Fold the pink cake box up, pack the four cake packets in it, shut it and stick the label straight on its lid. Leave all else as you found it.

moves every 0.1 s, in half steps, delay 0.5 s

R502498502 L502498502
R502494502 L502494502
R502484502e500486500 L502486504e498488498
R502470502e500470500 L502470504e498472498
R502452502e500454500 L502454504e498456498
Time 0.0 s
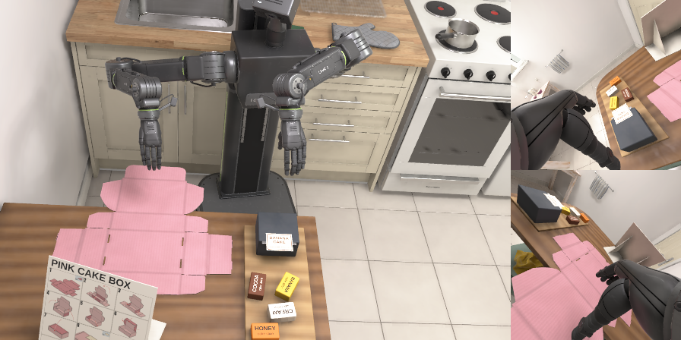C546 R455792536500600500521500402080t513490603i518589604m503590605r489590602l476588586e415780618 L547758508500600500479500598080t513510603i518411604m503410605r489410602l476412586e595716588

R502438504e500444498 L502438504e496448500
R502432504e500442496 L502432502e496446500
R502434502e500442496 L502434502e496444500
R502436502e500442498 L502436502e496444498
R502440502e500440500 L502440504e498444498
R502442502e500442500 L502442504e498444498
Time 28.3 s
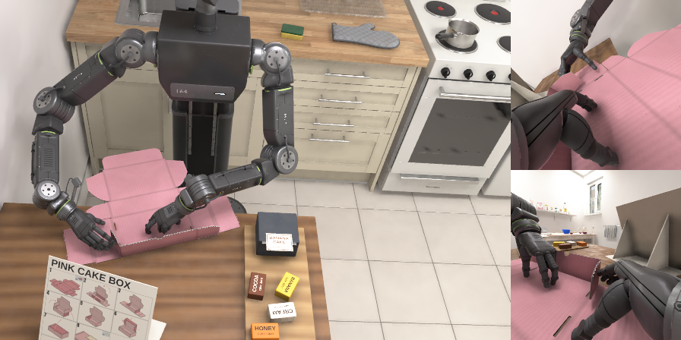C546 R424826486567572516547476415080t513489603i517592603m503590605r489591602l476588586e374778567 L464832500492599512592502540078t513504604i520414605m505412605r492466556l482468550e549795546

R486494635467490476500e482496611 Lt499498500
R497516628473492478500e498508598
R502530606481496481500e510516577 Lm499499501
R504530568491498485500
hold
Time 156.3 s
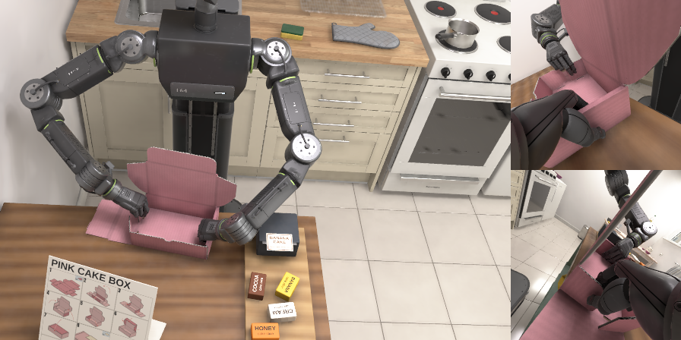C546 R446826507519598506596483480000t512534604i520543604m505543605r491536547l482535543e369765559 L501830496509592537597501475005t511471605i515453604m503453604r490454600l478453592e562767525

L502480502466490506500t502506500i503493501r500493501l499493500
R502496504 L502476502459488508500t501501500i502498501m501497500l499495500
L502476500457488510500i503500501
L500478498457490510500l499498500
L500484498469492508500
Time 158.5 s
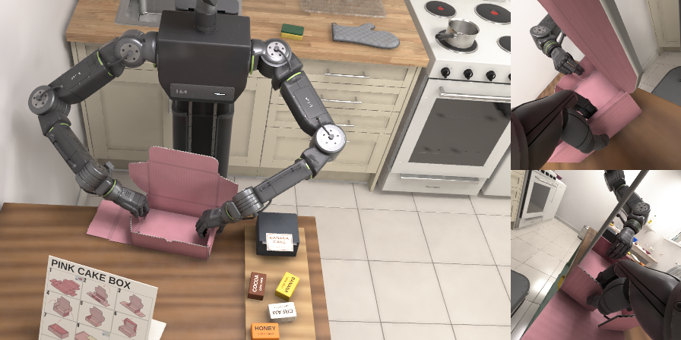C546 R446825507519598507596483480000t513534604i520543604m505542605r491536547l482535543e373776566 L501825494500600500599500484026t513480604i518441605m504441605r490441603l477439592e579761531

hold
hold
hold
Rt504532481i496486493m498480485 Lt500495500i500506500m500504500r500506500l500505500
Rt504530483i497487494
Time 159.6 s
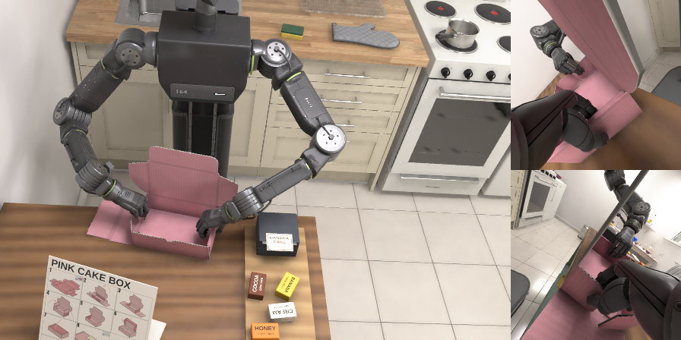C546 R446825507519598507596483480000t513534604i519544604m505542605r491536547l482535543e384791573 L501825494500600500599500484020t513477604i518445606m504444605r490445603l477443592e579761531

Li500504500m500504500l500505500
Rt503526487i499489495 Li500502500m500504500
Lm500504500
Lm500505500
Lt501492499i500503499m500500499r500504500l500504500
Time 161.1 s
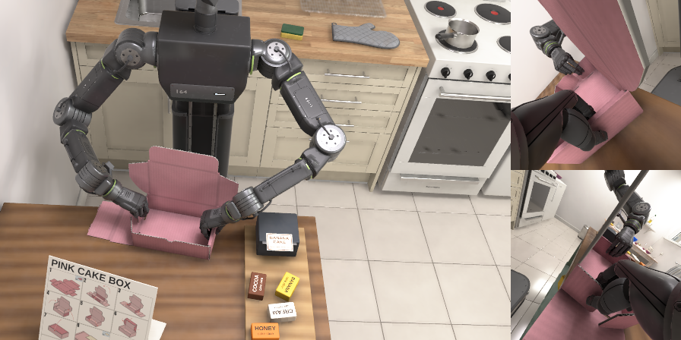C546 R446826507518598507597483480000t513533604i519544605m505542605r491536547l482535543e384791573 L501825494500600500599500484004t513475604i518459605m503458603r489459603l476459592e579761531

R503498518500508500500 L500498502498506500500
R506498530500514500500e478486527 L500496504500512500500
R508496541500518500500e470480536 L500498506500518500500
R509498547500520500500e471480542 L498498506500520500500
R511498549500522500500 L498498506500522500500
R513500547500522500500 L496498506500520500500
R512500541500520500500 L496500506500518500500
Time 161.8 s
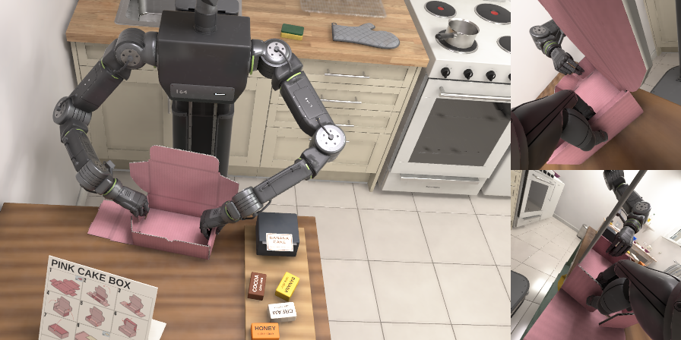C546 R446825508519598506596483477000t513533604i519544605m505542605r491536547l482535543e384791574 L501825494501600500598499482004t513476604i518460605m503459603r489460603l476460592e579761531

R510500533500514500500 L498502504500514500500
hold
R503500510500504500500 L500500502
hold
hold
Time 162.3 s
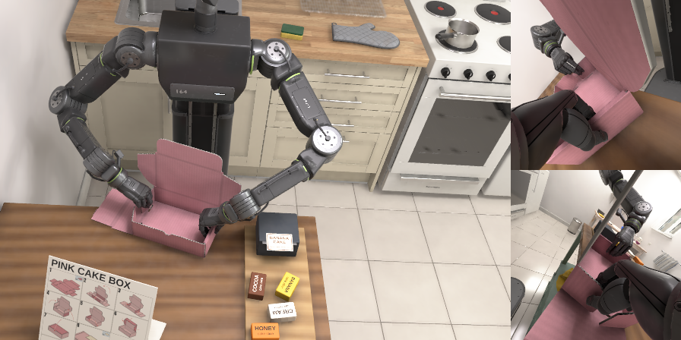C546 R448825517519598504592484464000t513533604i519544605m505542605r491536547l482535543e379788583 L500825495501600500595500468004t513476604i517460605m503459603r489460603l477460592e577761530

hold
hold
Rt501526487i498490495m498484489 Lt501477492i499512495m501503499r501505497l500501500
Lt500492498i500504498m500501499r500502499l500501500
Lt500501500i501500500m500499500r500499500l500499500
Li500499501r500499500
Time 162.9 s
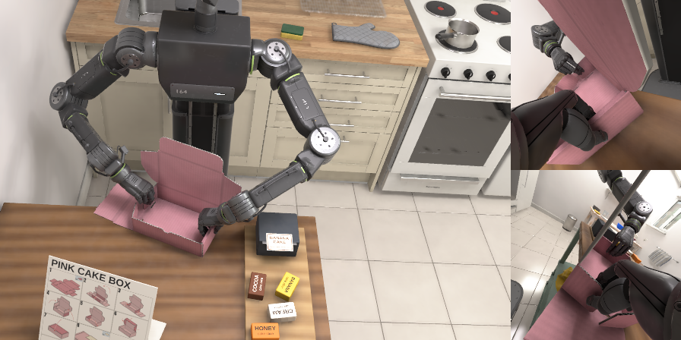C546 R449826520519598503590484459000t513533604i519544605m505542605r491536547l482535543e379787588 L500825495501600500593499463004t512476604i517460605m503459603r489460603l476460592e575762529

Lt500501500i500498501m500498500r500498500l501498500
Lt500502500i500498500m500497500r500497500l500497500
Lt500504500i500493500m500492501r501493500l500493500
Lt501508499i500484498m500487501r500487500l499481500
Lt500509499i500485499m500486501r500484500
Lt500504500i500485500m500488501r500489499l500488500
Lt500500501i500492501r500491499l501493499
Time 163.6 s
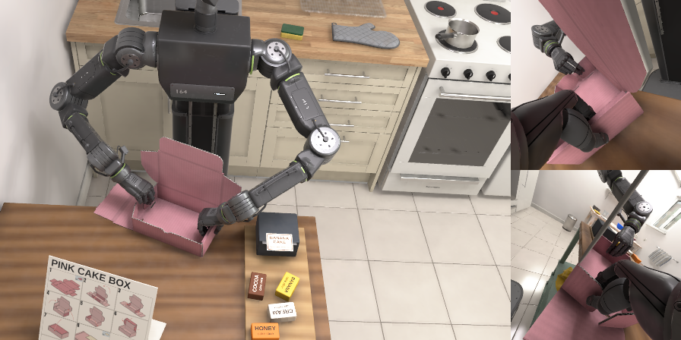C546 R449826520519598503590484459000t513533604i521544604m505542605r491536547l482535543e379787588 L500825495501600500593499463009t512479605i517457606m503457603r489457603l477458592e575762529

Lt500497501
Lm500498500
hold
hold
hold
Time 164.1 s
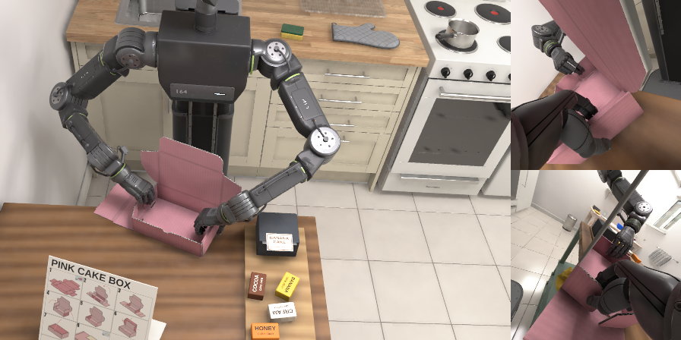C546 R449826520519598503590484459000t513533604i521544604m505542605r491536547l482535543e379787588 L500825495501600500593499463034t512487604i517440605m503440605r489441602l476439592e575762529

L502492502
L504464496502500500500
Rt500520491i497492497m498488493 L505432490504498498500t500502499i500498500m500498500r500498500l500497500
Rt500507498i499497499m499496498 L493418490508498498500t500507499i500493500m500493500r500493500l500494500
Rt500499500i500501500m500501500 L472424494510500499500
Rt500499500i501501500 L440452503512504499500t500505500
R500494502t500501500i500500499 L417484511514506501500l500498500
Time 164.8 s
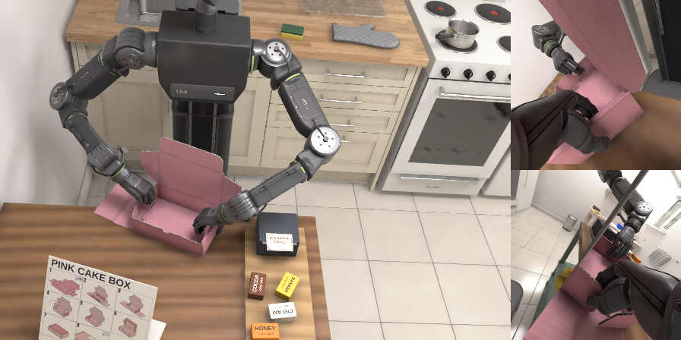C546 R449826520519598503590484459000t513533604i521544604m505542605r491536547l482535543e379787588 L500825495501600500593499463034t513484605i517437605m503437605r489437602l477436591e575762529

R494466500t500500499i500500499 L421526513512506501500
R486436499t500497500i500504500m500503500 L441560513e439532486
R468428506504498498500t500490499i500511500m500514499r500499503l500498502 L465586510e452540497
R449442519510496499500t500484499i499519500m500519499l500498505 L481598509e460544504
R430472532516492497500t500482500i500519501m500520500r500498506 L490592507
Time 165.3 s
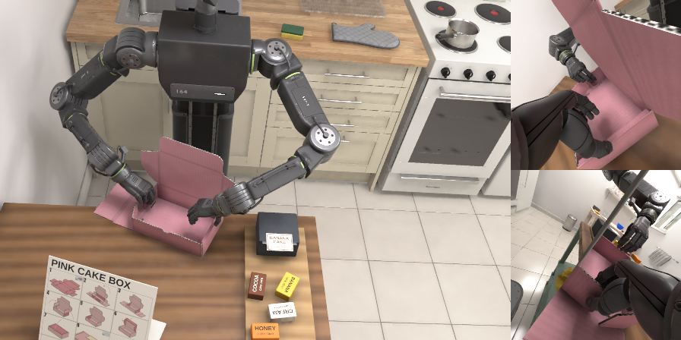C546 R449826520519598503590484459001t513531604i521545605m506544606r491536547l482535543e379787588 L495812494502600506593501463047t512491604i517431605m503431605r489430602l477430591e573757526

R424498540518492499500t500483501i499518501m500518501l501500502 L496574506
R444534537514494499500r500500503l501500501 L500546504
R476558527r500500502l501500501
R516556499i500501500r500500502l500500502 L504516502500500500500
R546536475 Lt500498501
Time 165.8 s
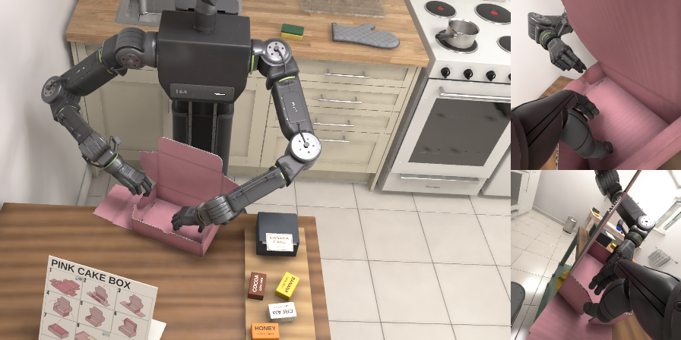C546 R443815521520598505590484460027t513519604i521560605m506558605r491535550l482533546e374782587 L485825496502599511592503461048t512491604i517431605m503430605r489430602l477429591e561763523

R566516464
R576504468l500500501 Lt500497501
R579500485500500500500 Lm500499501
R576498502
R569498520 Lt499497500
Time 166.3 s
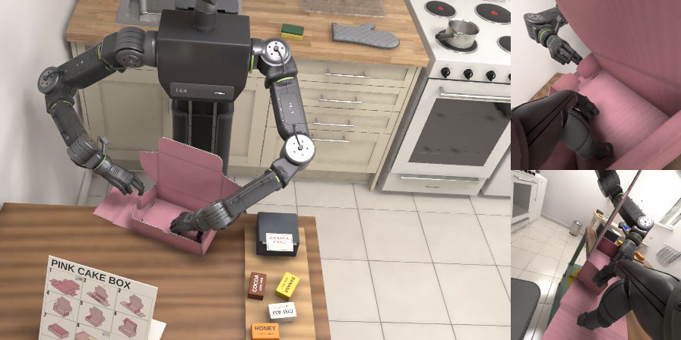C546 R437822526521597513591486461055t513505605i520573606m506573606r491534555l482533549e370777592 L484831496502599510592502461049t512493604i517431605m503431604r489430602l477429591e558767524

R558498529
R539498526i500502500 Lt499497500
R517496513
R490488493e498498498 Lt499496500m499499502
R467476476
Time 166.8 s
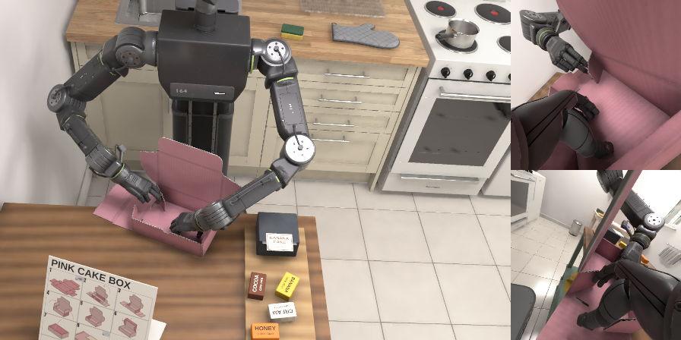C546 R451824522520597514591487462054t513505605i520572606m506573606r491534555l482533550e378787583 L484831496502599510592502461049t513492605i517431605m504431605r489430602l477429591e558767524

R446456467i501503499 Lt498496500
R430442464
R418444467494500506500i501500500
R410458469485502511500i500499500
R408484471477504519500 Lt498496500
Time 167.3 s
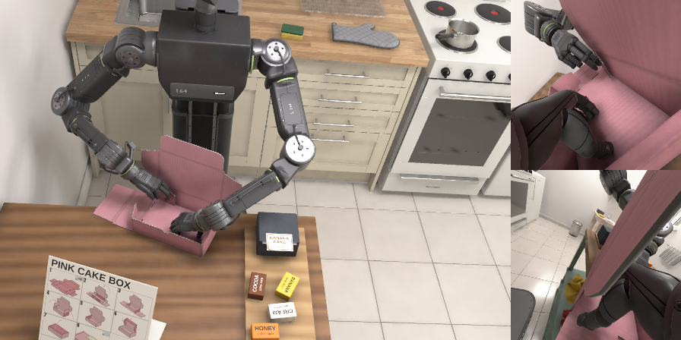C546 R456823525520597514591486461055t513505605i519573606m506573606r491534555l482533550e381789584 L484831496502599510592502461049t513492604i517431605m504430605r489430602l477429591e558767524

R412508471471504522500
R435540474477502519500 Lt498495500
R467560480 Lt498495501
R511558487494500506500e526534502
R545540491
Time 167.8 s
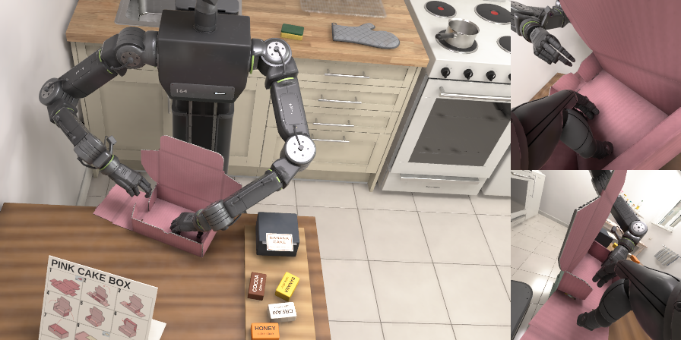C546 R441813518517598509591487461055t513505605i520574605m506573606r491534555l482533550e373781582 L484831496501599510592503461049t513492604i517431605m503430605r489430602l477429591e558767524

R567518486
R574506476 Lt499497500i500501500
R568502462m499501499 Lt500494499i500504500m500502500
R559500449 Lt500488498i500507499m500503499
R543498444 Lt501484498i500507499m500504499
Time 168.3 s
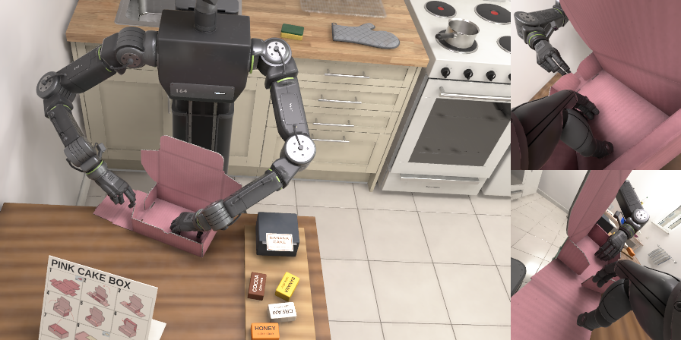C546 R432821513508600497592491462055t513505605i520573605m506573606r491534555l482533550e371778586 L484831496502599510592502461048t513492605i517431605m503431605r489430602l477429591e558767524

R529498444 Lt500487499i500503500m500503500
R516498459 Lt500491500i500498501
R507496480 Lt500494500i500496501m500500501
R495480516 Lt499496500i500496500
R485460545m500501501 Lt499497500
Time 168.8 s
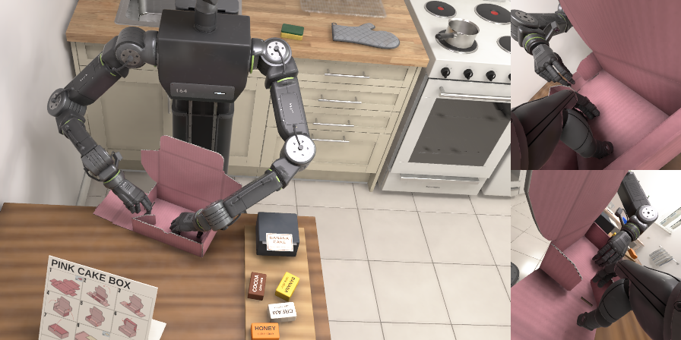C546 R445823507508600497592492461055t513505605i520573605m505573605r491534555l482533550e379787578 L484831496502600510592502461046t513491604i517436605m504430605r489430602l477429591e558767524

R468438564 Lt499497500i500498500m500499501
R452430573498504496500e436446566 Lt499498500
R423446582495508488500e427430612 Li500499500
R403472590491514477500m500499500e441424659 Li500499500
R384494595488518471500e475436695 Lt499498501m500498501
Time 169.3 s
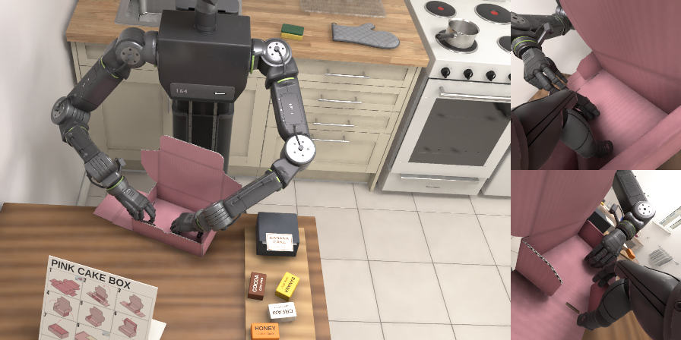C546 R447822502508600497592492462055t513505605i520573605m505573605r491534555l482533550e383789572 L484831496502599510592502461045t514491604i517434605m504432604r489430602l477429591e558767524

R376506599484522469500e522458708
R368514599482526469500e564482702
R372516595484526471500e584494671
R406512571487520479500
R446508541
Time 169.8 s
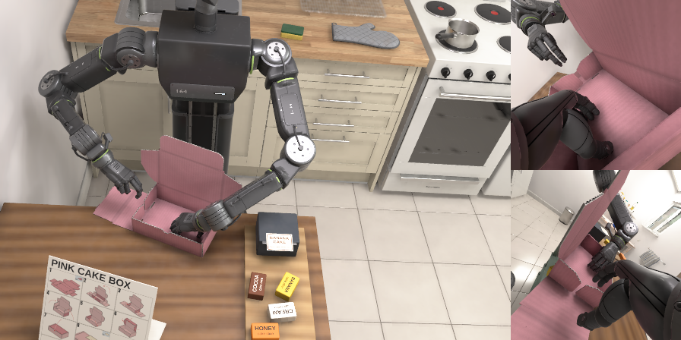C546 R436811516513599493590485458055t513505605i520573605m505574606r491534555l482533550e371779589 L484831496502599510592502461046t514491604i518432605m504433604r489430602l477429591e558767524

R479504515
Lt500498500
hold
hold
hold
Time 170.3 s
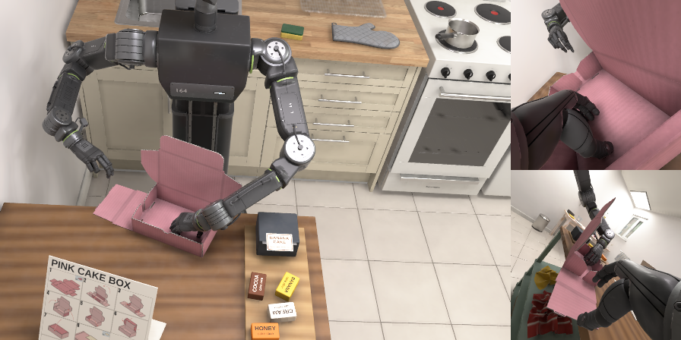C546 R413813534532592478576461449055t513505605i520573605m505573606r491534555l482533550e382775626 L484831496502600510592502462047t513492604i518432605m503433604r489430602l477429591e558767524

hold
R502500496
hold
hold
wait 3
Rt500496500i500505501m500503500r500499504l501500501
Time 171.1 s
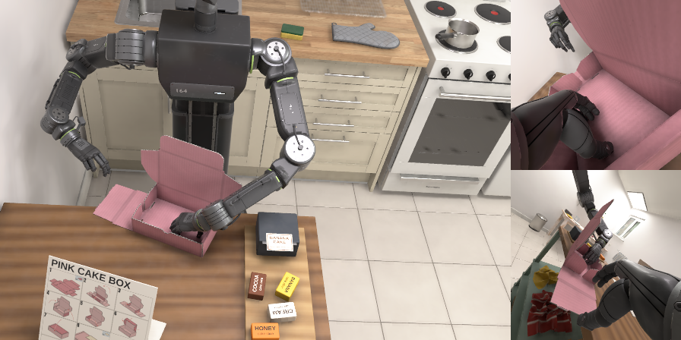C546 R410813536533591476575459448055t513505605i520573605m505573606r491534555l482533550e384774629 L484831496502600510592502461047t513492604i518432605m504433604r489430602l477429591e558767524

Rt500491500i499510501m499508500r500501521l501498512
Rt500486499i498513499m499513500r498523542l499508532
Rt500488499m498513500r497549542l494535539
Ri499506498m499509499r497550525l493552525
Rt500497499r500531507l495543506
Ri500502500r501514498l498525494
Rr501508498l501510495
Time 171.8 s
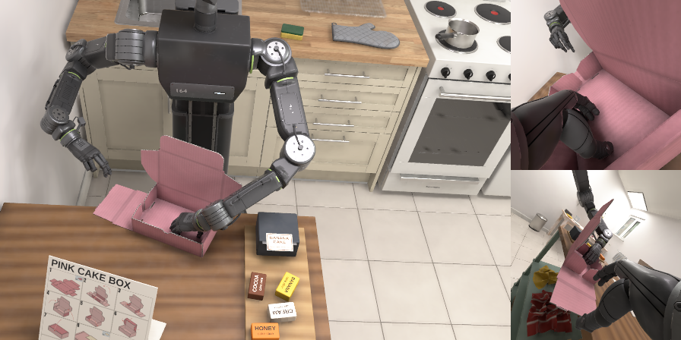C546 R410813536533591476575459448068t513499605i519581606m505578606r492532568l483531557e383775628 L484831496502600510592502461047t513492604i518432605m504433604r489430602l477429591e558767524

hold
hold
R487536515494504492500t500507501i500498501m500497500r500497500l500497501
R474574531487510483500t500512501i500492501m500491500r500491500l500492504
R472606536483512477500t500515501i500488501m500487500r500487500l500490505
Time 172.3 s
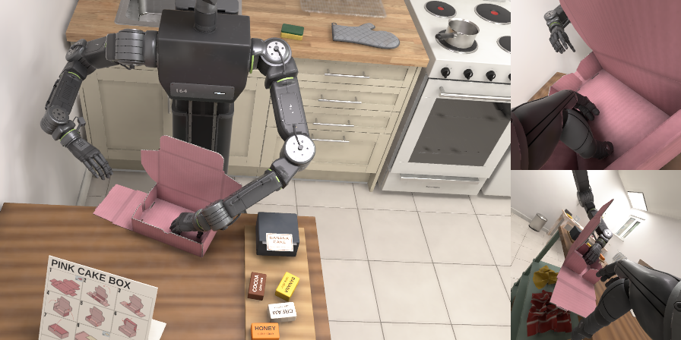C546 R410813536533591476575459448080t513490603i518590604m503590605r489585603l476582589e383775628 L484831496502600510592502461047t513492604i518432605m504433604r489430602l477429591e558767524

R478616531483510477500t500506500i500488500m500487500r500488500l500495502
R491618520485506481500t499505500i500496500m500495500r500494500l500496501
R499614510489504485500i500499500r500497500
R520594497491502489500t500509500i500497500m500499500
R537566486494500494500t500501500i500498500m500498500
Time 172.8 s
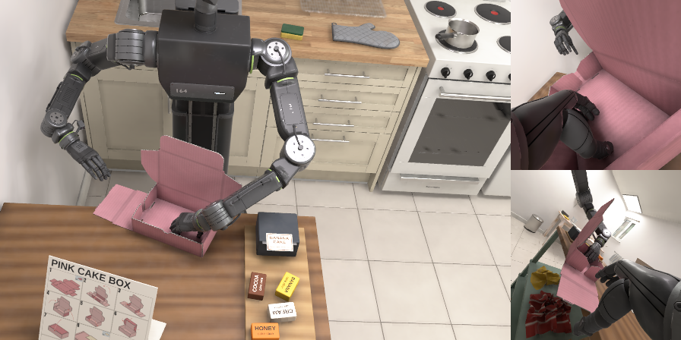C546 R408820538537588472571453447073t513498604i518584605m503584605r490583602l477580590e387777630 L484831496502600510592502461047t513492604i518432605m504433604r489430602l477429591e558767524

R553530477t500504500i500498500e517522483
R556500471502498502500t500497500i500499500m500498500l500499501
R540464470504494506500
R520438469507486510500l500500501
R495430456513478519500
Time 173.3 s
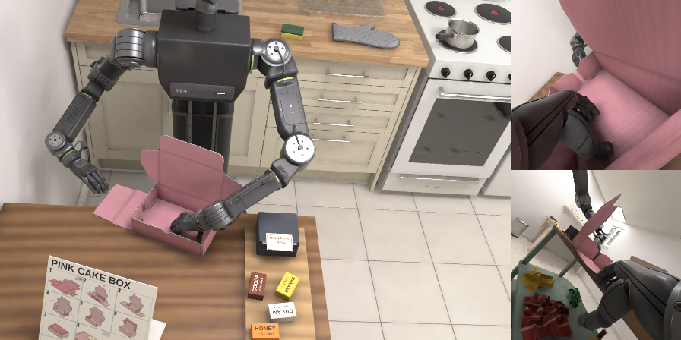C546 R408842541547580462562439450054t512508604i518575605m503575605r490574602l477575591e399789627 L484831496502600510592502461047t513492604i518432605m504433604r489430602l477429591e558767524

R479436443518470527500m500501500
R481442445522468535500
R492444457524470543500
R512442471521476547500
R527442476521480547500m500502501
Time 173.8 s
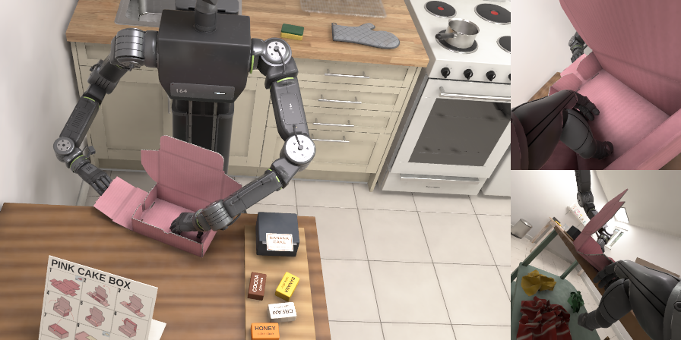C546 R415840536547581464564441451054t512506605i518574605m503572605r490574602l477574592e399791625 L484831496502600510592502461047t513492604i518432605m504433604r489430602l477429591e558767524

R544440474519484545500
R558440473518488541500
R566440474514492535500
R570442474510498529500m500501499
R570444474
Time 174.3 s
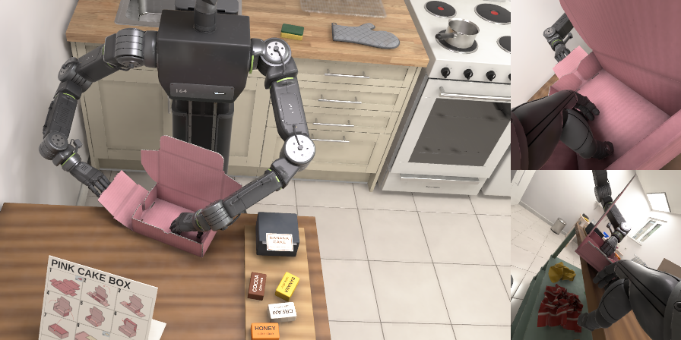C546 R413827527527595487587470460054t512506604i518573605m504572605r490574602l477573592e380782613 L484831496502600510592502461047t513492604i518432605m504433604r489430602l477429591e558767524

R570444474e490492423
R570450474498500496500e496494432
R572458474497500490500
R572472474493500480500m499500500
R572484476490500473500
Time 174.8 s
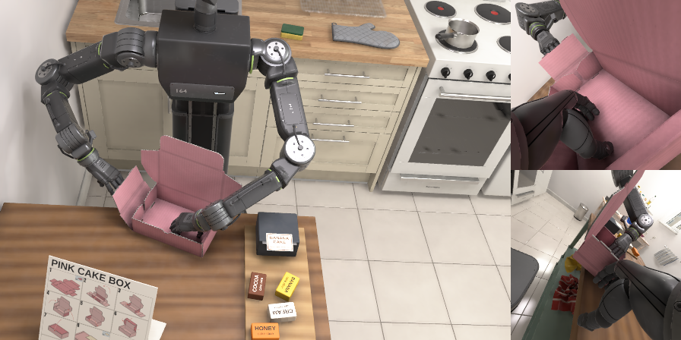C546 R423816522501600499594498465055t512506604i518573605m504573606r490574602l477573592e368773596 L484831496502599510592502461047t513492604i518432605m504433604r489430602l477429591e558767524

R565502478486500461500
R559518479483500453500m500501500
R547536485481500447500
R539548488479500447500m501503500
R529558490481502453500
